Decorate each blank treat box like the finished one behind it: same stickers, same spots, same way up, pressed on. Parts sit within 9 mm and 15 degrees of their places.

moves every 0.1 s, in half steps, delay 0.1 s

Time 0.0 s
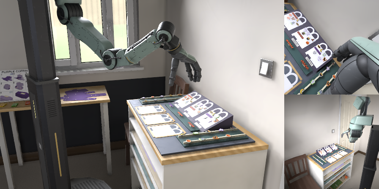C517 R546576549500600500581500559115t519487648i527625649m505626650r484626645e464553577

hold
B500500498
B500500494
B500500487
B500500480
B500500474
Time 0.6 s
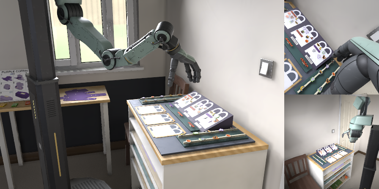C517 R544576544500600500582500557115t519487648i527625649m505626650r484626645e464553575

R498500498 B500500469
B500500464
B500500458
B500500453
R498500498 B500500449
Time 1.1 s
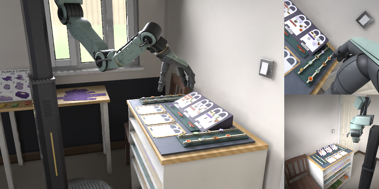C517 R532576522500600500589500545115t519487648i527625649m505626650r484626645e457553565

B500500446
B500500442
R500498500 B500500439
B500500436
B500500434
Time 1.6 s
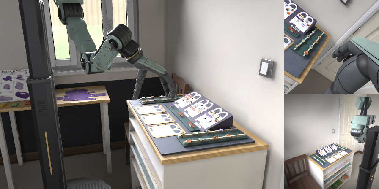C517 R506576491500600500597500524115t519487648i527625649m505626650r484626645e443553550

B500500434
B500500433
B500500433
B500500433
B500500435
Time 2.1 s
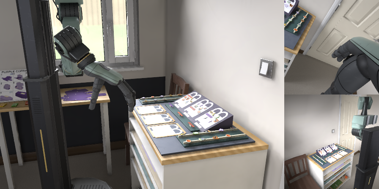C517 R469576463500600500600500498115t519487648i527625649m505626650r484626645e423553536

B500500436
B500500439
B500500441
B500500445
B500500449
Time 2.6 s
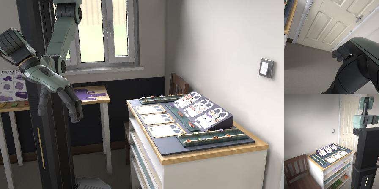C517 R425576446500600500596500472115t519487648i527625649m505626650r484626645e398553528

B500500453
B500500457
B500500463
R502500501 B500500469
B500500474
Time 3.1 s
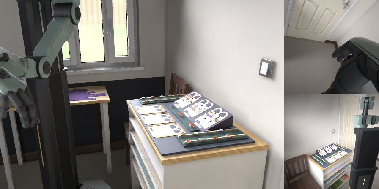C517 R397576442500600500590500457115t519487648i527625649m505626650r484626645e383553527

B500500480
B500500487
R504498500 B500500493
B501500500
R502500501 B503500510
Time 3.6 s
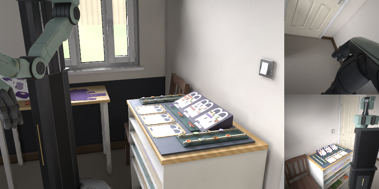C517 R390576441500600500588500453115t519487648i527625649m505626650r484626645e379553527

B507500522
R504500500 B511500534
R507500499 B513501544
B515501552
R503500502 B518501556
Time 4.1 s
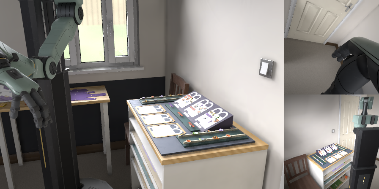C517 R421576441500600500594500466115t519487648i527625649m505626650r484626645e398553525

B519501557
B518501557
B517501555
B516501550
B513501542
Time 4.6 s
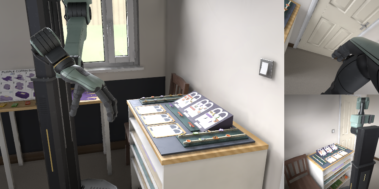C517 R464576449500600500599500485115t519487648i527625649m505626650r484626645e422554526

B510501532
B507500521
R496498498 B503500510
R495498497
hold
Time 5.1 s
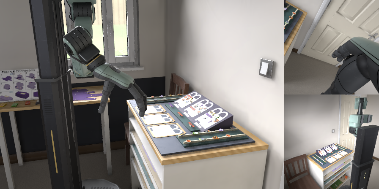C517 R482576455500600500600500494115t519487648i527625649m505626650r484626645e437553529

hold
hold
hold
hold
R498500501
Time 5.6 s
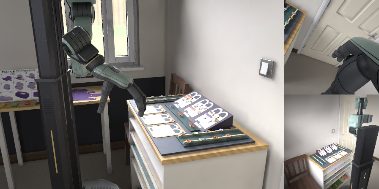C517 R482576455500600500600500494115t519487648i527625649m505626650r484626645e437553529

hold
hold
E501500
E514501
E541504
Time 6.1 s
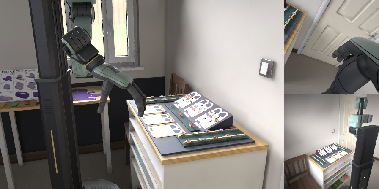C517 R482576455500600500600500494115t519487648i527625649m505626650r484626645e436553529

E574507
E600510
E611511
E604510
E579508
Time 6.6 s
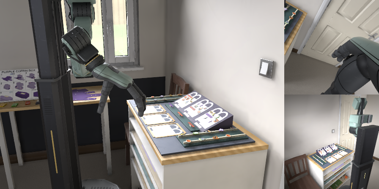C517 R482576455500600500600500494115t519487648i527625649m505626650r484626645e437553529

hold
hold
hold
hold
hold
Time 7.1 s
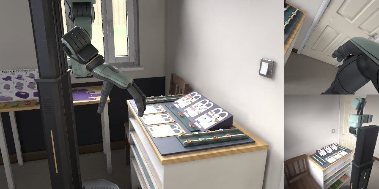C517 R482576455500600500600500494115t519487648i527625649m505626650r484626645e437553529

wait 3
Ri498500500m500485500r500494501
Ri495500500m500453488r500468498
Ri494500499m502434460r501430472
Ri494500499m503447443r503432442
Rm503476455r506463442
Ri499500500r502493466
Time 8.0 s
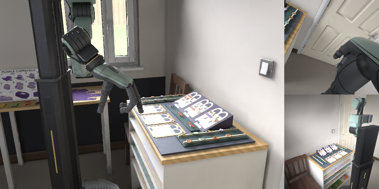C517 R482576455500600500600500494084t519487647i520625648m507554602r487550603e436553529

Rm500499494r500498491
Rr500499495
hold
hold
R502500504i500498501
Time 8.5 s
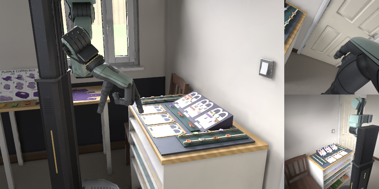C517 R482576455500600500600500494083t519487647i520625648m508552590r487548580e436553529

R510502520t500504501i500491502
R520506540500498500500t500507501i500487501
R535510564500496500500t500510501i500487501
R545512584500496500500t500510500i500490499
R551514592500496500500t500510500i500490500
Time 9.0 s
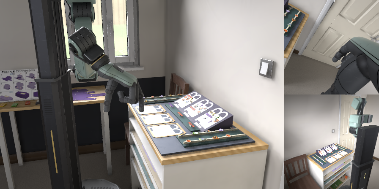C517 R488577466500600499600500496066t520496649i520610650m508552590r486548580e440563537

R551514594502494498500t500510500i500489494
R549514592502494498500t500510500i500489489
R549514592502494500500t500510496i501491484
R551514592502492500500t500511488i502492486
R551514592502492498500t501510484i502491492
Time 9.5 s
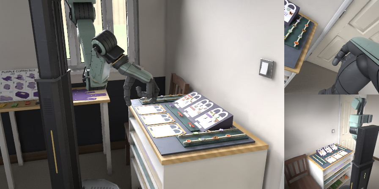C517 R502581492501600499600499501041t520513647i521592636m508552590r486548580e446576553

R549514592502494498500t502508484i502490497
R547514594502494498500t502508491i502490500
R547514594502494498500t501509496i501495500
R547514592502494500500t500510499i500495500
R547514592502492500500i500496500
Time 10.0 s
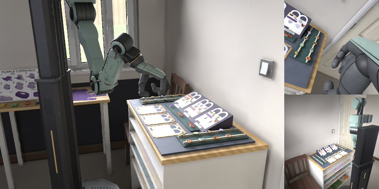C517 R515585518502600500600498507019t522527629i524579631m508552590r486548580e450585568

R547514594502492498500t500506500i500496500
R545514594502494498500t500505500i500499500
R543514594500494498500t500499499i500497499m500500498r500500498
R543514594500492498500t500498500i500499500m500501500r500500499
R543514596502492498500t500501500m500500501
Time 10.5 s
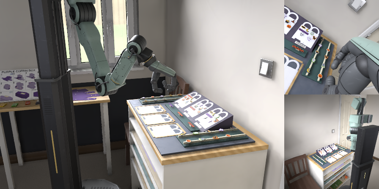C517 R528589544503600500599497514010t522534628i524575630m508552588r486548579e452590582

R543514596502494498500t500504500r500500501
R541516596502494498500t500500499
R539516594502494498500t500501499i500498499m500500497r500500498
R539514596500494498500t500502500i500500499m500501500r500500501
R541514596500494498500t500502500i500498499m500500499r500500499
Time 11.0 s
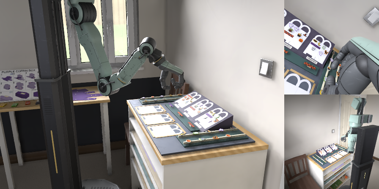C517 R540593571503600501598497520008t522536628i524574630m508552588r486548579e453593595

R539514596502494498500m500500498r500501498
R539514596502494498500i500501501m500500501r500500501
R539514596t500500501
R539516596502496498500r500500502
R537516592
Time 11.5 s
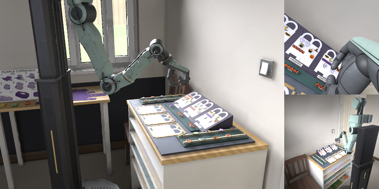C517 R550597596504600501597496524007t522538628i524574631m508552589r487548580e454594603

R529510572500498498500
R520506550
R510502524
hold
R500500498
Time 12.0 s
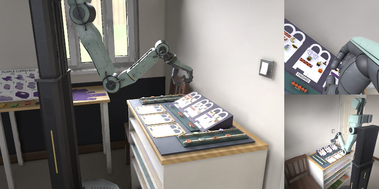C517 R557600613504600501597496526007t522537629i524575631m508553590r486549580e456594609

hold
hold
R500506500e500506500
R500518500e500518500
R500532500e500532500
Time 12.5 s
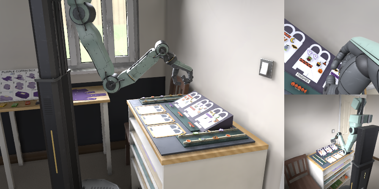C517 R557600613505600501597495526007t522537629i524575631m508553590r486549580e456594609

R500542500e498540500
R500552500e494542500
R500546500e496540500
R500540500e500538500
R500538500e500538500
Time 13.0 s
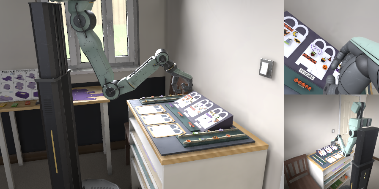C517 R557612613505600501597495526007t522537629i524575631m508553590r486549580e455605609

R500536500e502538500
R500536500e502540500
R500540500e500542500
R500540500e500542500
R500540500e500540500
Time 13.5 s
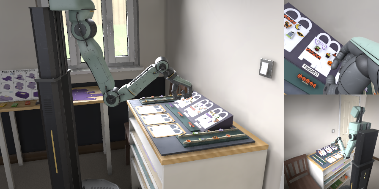C517 R557623613505600501597495526007t522537629i524575631m508553590r486549580e455616609

R500538500e500540500
R498540500e500540500
R500538500e500540500
R500532500e504538500
R500520500e506528498
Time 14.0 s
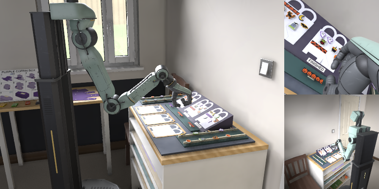C517 R557635613505600501597495526007t522537629i524575631m508553590r486549580e456629609

R500506500
hold
hold
hold
hold
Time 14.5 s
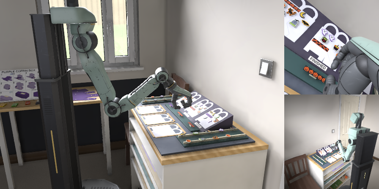C517 R557637613505600501597495526007t522537629i524575631m508553590r486549580e456631609

R500530500
R498554500502500500500
R498548502
R500528500
R500518500
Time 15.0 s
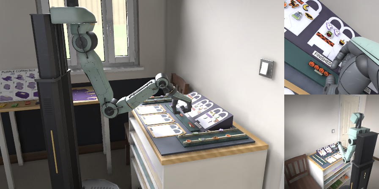C517 R557646613505600502597495526007t522537629i524575631m508553590r486549580e451632609

R500512500
R498508500
hold
R500502500
Rt500502500i500498500
Rt500505500i500495500
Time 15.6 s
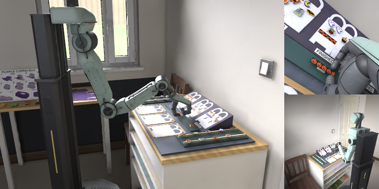C517 R556648613505600502597495526007t522538629i524575631m508553590r486549580e450633609

Ri500495500
Rt500504500i501495500
Rt500503500
Ri500499499
Rt500498499i500498498m500500499r500500499
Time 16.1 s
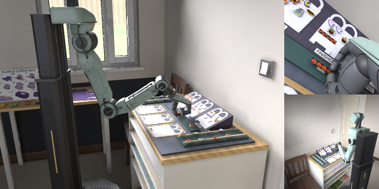C517 R557648613505600502597495526000t522543629i524570632m508553590r486549580e450633609

Rm500500498r500500498
hold
Rt500501500i500498500m500500498r500500498
Rt500501500
R500498500
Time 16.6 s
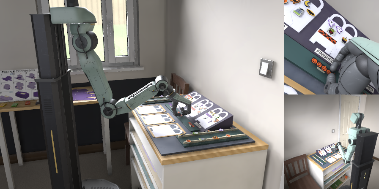C517 R556648613505600502597495526000t522542629i524568630m508553587r486549577e450633609

R500496500
hold
R500496500
R500494500
R500494500
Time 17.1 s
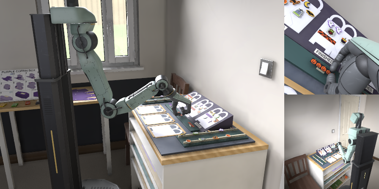C517 R556647613505600502597495526000t522541629i524568631m508553587r486549577e451632609

R500494500
R500492500
R500490500
R498488504
R482484520498500500500
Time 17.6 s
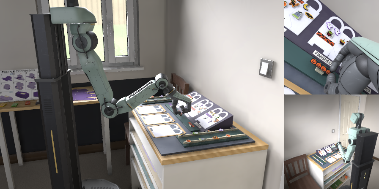C517 R556645613505600502597495526000t522541629i524568631m508553587r486549577e452632609

R462484538494500500500
R444490556492500500500
R433494571490498500500
R429498575488498502500
R429502577488500502500
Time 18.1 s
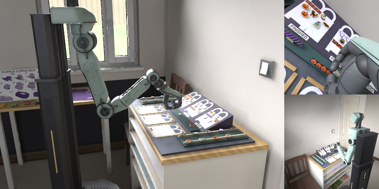C517 R541642629505600493596497527000t522541629i524568631m508553587r486549577e440635615

R429504577490500500500
R429504575490500500500
R431508573490500502500
R435512571492498502500
R450516552496498502500
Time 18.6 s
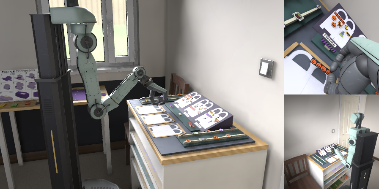C517 R521644649506598483596499527000t522541629i524568631m508553587r486549577e427637616

R468514532498500502500
R486510514
R498504504
hold
hold
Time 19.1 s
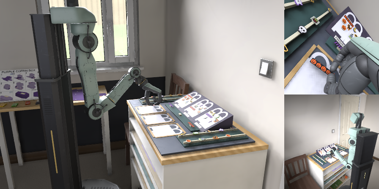C517 R517646654505598482596500526000t522541629i524568631m508553587r486549577e425637616

R498506502500496500500
R498514504500494500500
R500516502
R500514498
R500514498
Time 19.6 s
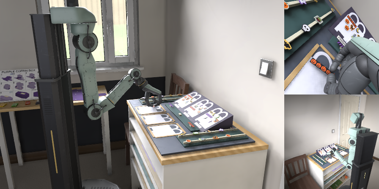C517 R517649654505598482596500529000t522541629i524568631m508553587r486549577e423637615

R500512498
R500508500
R500504500
Ri500500499
Rt501500500i500503500m500500502r500500502
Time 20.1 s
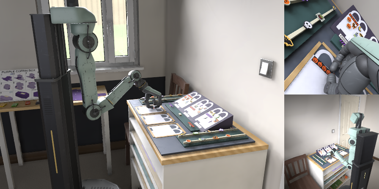C517 R517651654505598482596500529000t522541629i524568630m508553587r486549577e422637614

Rt500499500i499504500r500500503
Rm500500502
hold
Ri500501500m500500501
R498500500
